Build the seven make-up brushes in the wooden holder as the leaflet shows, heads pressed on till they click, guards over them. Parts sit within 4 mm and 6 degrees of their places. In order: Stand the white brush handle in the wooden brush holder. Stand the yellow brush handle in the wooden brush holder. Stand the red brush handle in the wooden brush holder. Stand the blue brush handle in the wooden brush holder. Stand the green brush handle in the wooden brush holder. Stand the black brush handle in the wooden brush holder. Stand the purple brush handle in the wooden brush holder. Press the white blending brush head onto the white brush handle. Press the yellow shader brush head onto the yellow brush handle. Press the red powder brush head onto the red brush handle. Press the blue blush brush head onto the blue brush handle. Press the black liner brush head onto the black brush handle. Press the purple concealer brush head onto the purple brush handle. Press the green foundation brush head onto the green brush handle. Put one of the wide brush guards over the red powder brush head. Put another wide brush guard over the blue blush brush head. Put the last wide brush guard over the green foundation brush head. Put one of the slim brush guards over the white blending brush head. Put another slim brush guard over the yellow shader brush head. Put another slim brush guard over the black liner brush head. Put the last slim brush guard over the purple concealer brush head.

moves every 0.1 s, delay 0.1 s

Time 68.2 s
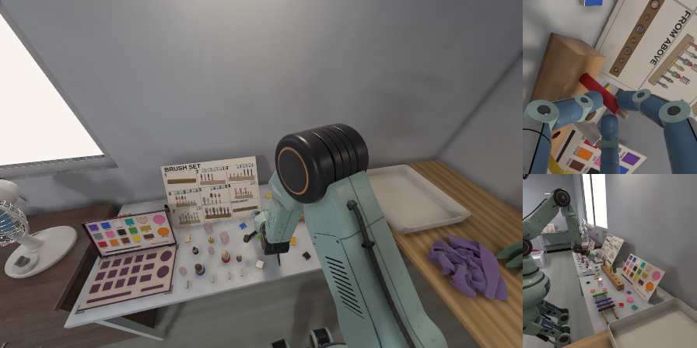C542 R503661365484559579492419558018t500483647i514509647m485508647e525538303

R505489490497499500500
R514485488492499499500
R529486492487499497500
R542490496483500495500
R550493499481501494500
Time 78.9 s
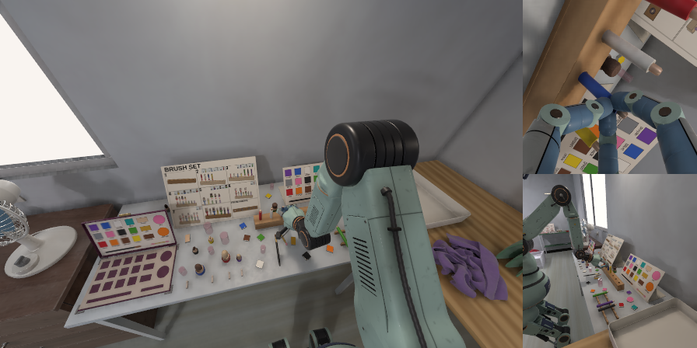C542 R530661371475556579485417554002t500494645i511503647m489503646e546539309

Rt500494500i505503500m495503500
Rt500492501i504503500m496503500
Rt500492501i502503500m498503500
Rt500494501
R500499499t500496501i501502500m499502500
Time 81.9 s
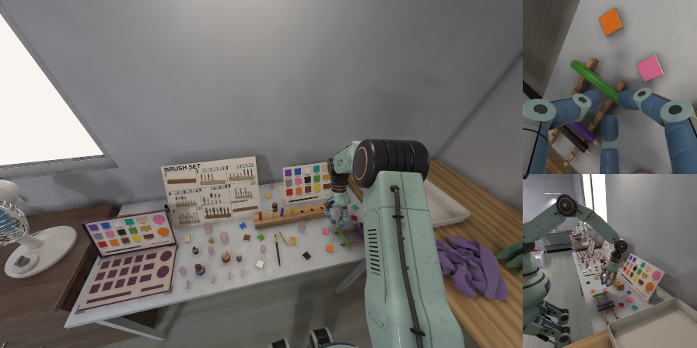C542 R589666360512589456483545588020t500482646i516509647m484509646e567553320

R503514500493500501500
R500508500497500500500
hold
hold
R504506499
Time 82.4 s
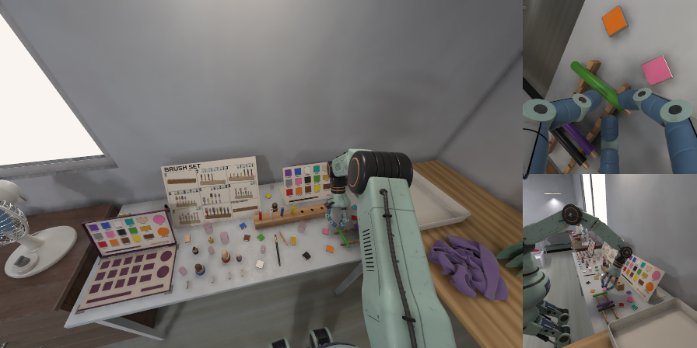C542 R591671360510585448484553583020t500482646i516509647m484509646e569564325

R506512499
R505513500
R503510500
R501508500
R500507500
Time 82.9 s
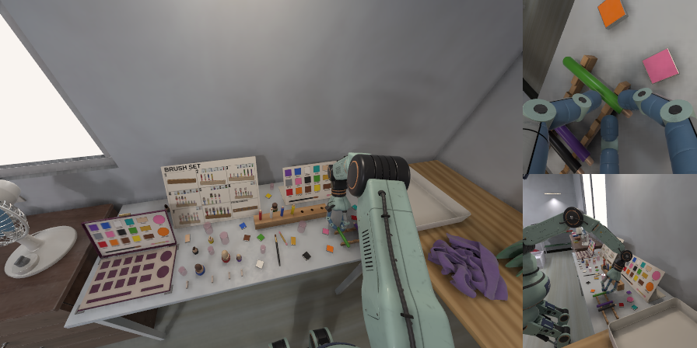C542 R593676359510585448484553583020t500482646i516509647m484509646e570567326

hold
hold
Rt500504500i496498500m504498500
hold
Rt500504500i496498500m504498500
Rt500504500i495498500m504498500
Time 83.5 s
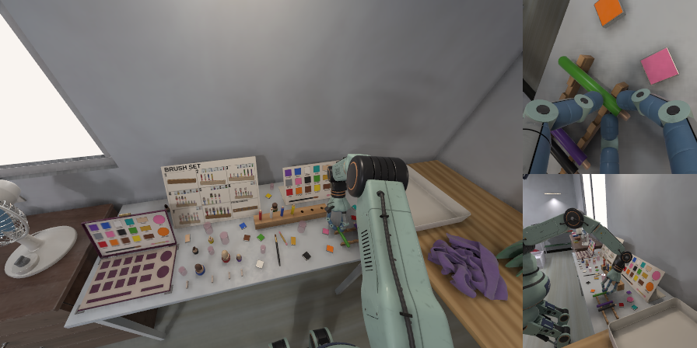C542 R593677359510585448484553583014t500485646i513507647m487507647e570569326

Rt500504501i499500500m500501500
Rt500504500
Rt500505500i500501499m500501499
Rt500506499
Rt500501500i497499499m502499499
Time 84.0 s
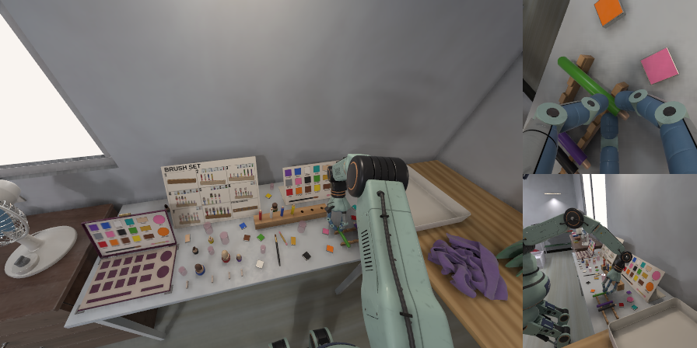C542 R593677359510585448484553583010t500492647i513507647m486508647e570568326

Rt500503498i493496497m507497497
Rt500504497i491495496m508495496
R500498500t500505497
R500494500m507497497
R500489499i493497497m507498497
R500486499t500503499i492497496m508497497
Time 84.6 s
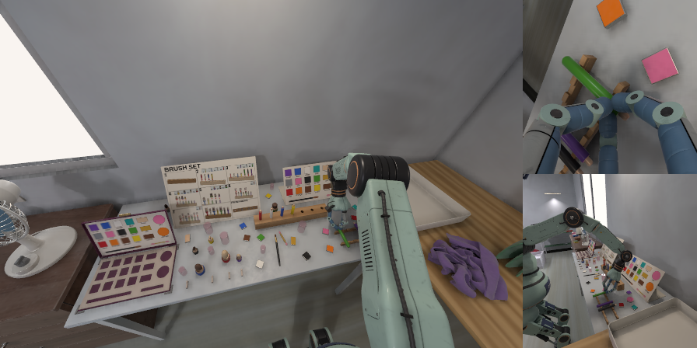C542 R593675359510585448484553583003t500495645i510504646m489504645e570568326

R500485500t500504498i491496495m509497496
R500486500i490496494m510496495
R500492500t500504497i489496494
hold
hold
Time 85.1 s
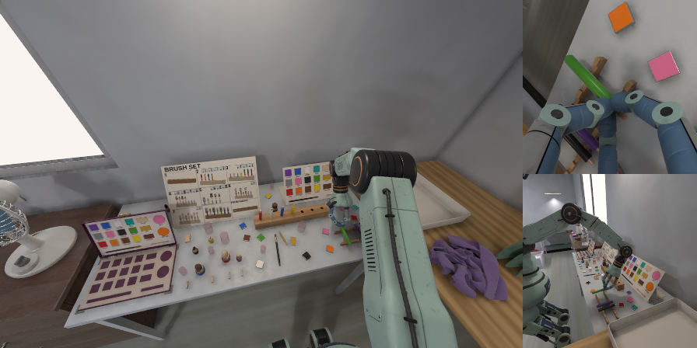C542 R593669359510585448484553583002t500495644i510504646m489504646e570563324

Rt500504498
hold
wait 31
R498498500504498498500
R496496501508496496500
R492491501512494495500
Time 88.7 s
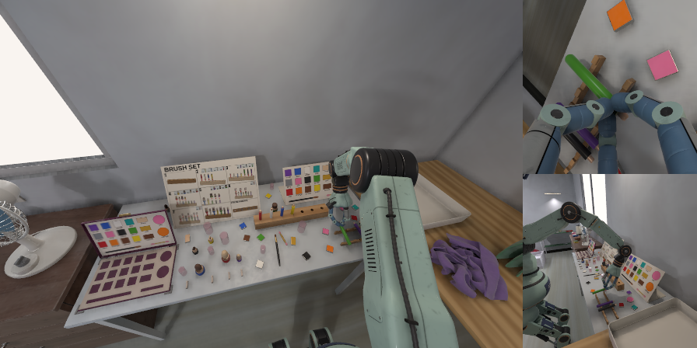C542 R592669359513587452483550585002t500496644i510504646m489504646e569561323

R488488502515492495500
R486485503517491495500
R486484503517492497500
R485484504517493498500
R485484504517493499500
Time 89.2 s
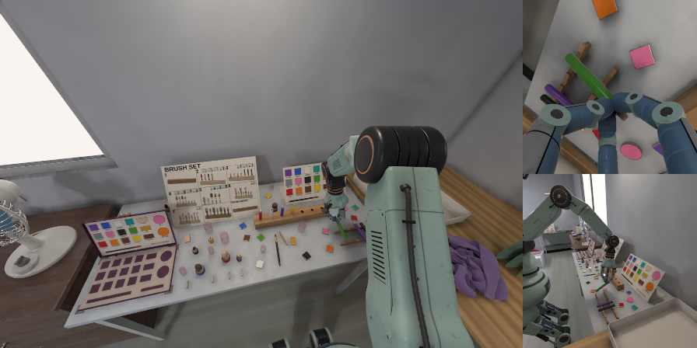C542 R585661362526595485473522594002t500496644i510504646m489503646e560540310

R484484504518492501500
R484484504517492502500
R484484504517493503500
R484484505518494504500
R484485505518494505500
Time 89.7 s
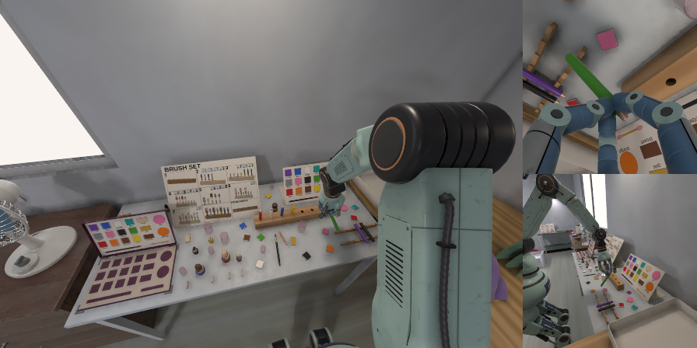C542 R576652366522595521460490591002t500496644i510504646m489503646e556526296

R484485504517494505500
R484485505516494507500
R484487505516494508500
R484488506516494509500
R483489505515494510500
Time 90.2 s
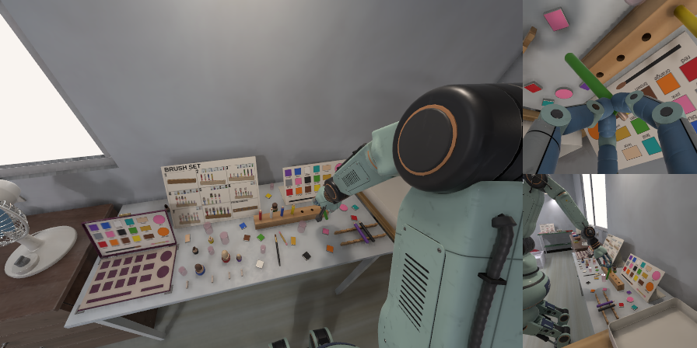C542 R567644370507586551454457578002t500496644i510504646m489503646e556520287

R483491505514495512500
R483493505514495513500
R485496505513495514500
R486500505511495515500
R489505505509495515500
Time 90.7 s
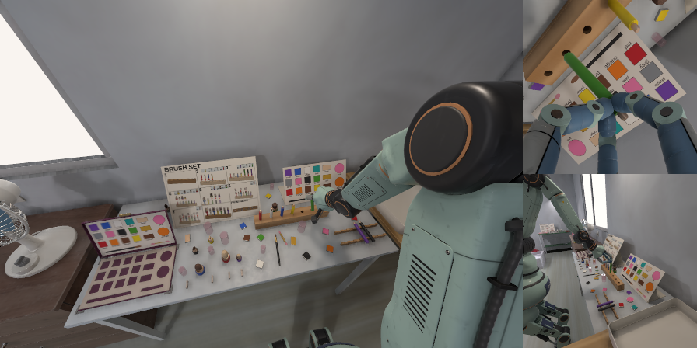C542 R559640373485571569460432562002t500496644i510504646m489503646e558520286

R492511504506496514500
R495515502504498511500
R498516501502499507500
R500511500
hold
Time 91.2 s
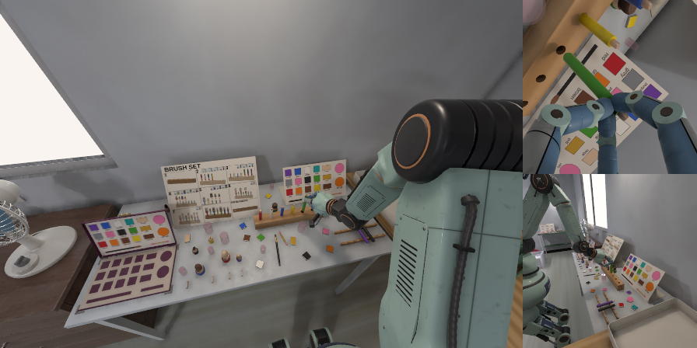C542 R555646374469561573472421554002t500496644i510504646m489503646e563528297

hold
hold
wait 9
R500504501501500500500
R500508501502500499500
R500509502502500499500
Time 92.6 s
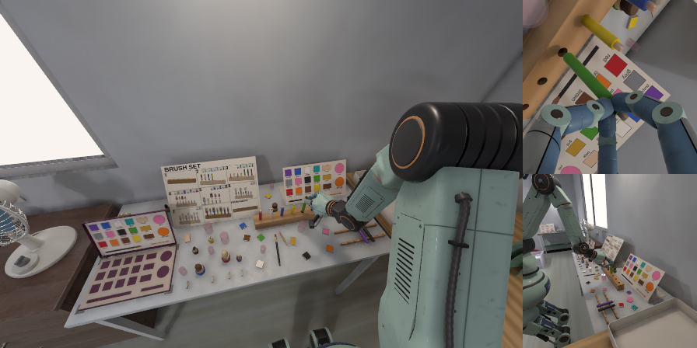C542 R555648375469560574472420553002t500496644i510504646m489503646e563528298

R500508502502500499500
R500507503
R500505504
R500505504
R500505503
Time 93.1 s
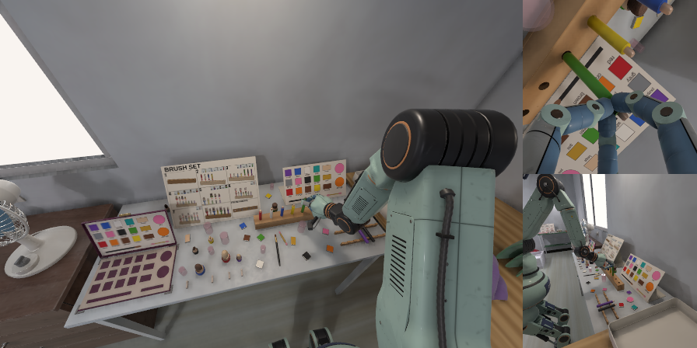C542 R555652376470559575471419551002t500496644i510504646m489503646e564532303

R500506501
R500508499
R500513499
R500517499
R500516500
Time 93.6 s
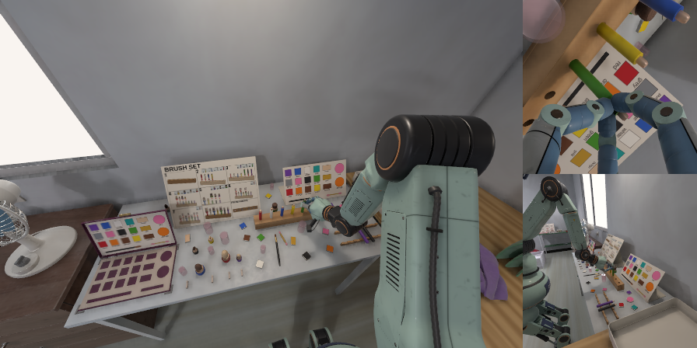C542 R555657377470559575471419551002t500496644i510504646m489503646e565535306

R500512500
R500507500
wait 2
R500500500
Rt500500499i493498496m507499496
Rt500493501i500502499m501503499
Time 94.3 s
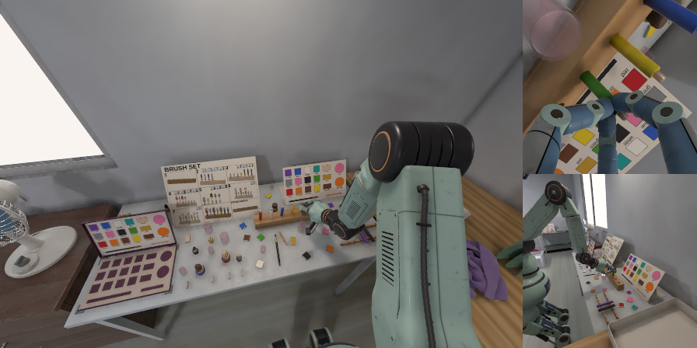C542 R555661376470559575471419551002t500496644i510504646m489503646e565540310

Rt500488502i504504501m497505501
Ri505505501m496506501
Ri505505502m496505502
R500499499i503502501
R503493494499500499500i501500500m499500500
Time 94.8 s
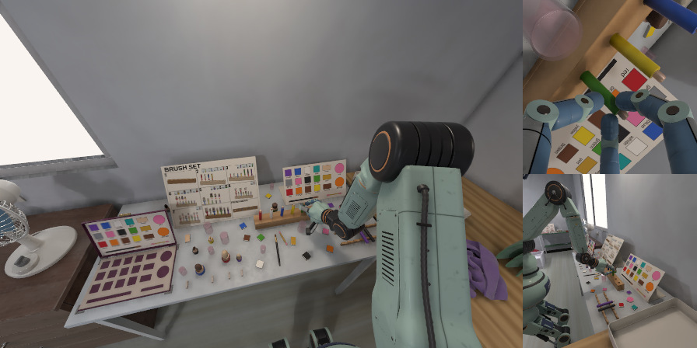C542 R555661376470559575471419551016t500484646i514508646m486508646e565540310

R506487489498500496500
R510487489495500491500m500499500
R513492493492501486500
R516494496490502484500
R519495497488502485500
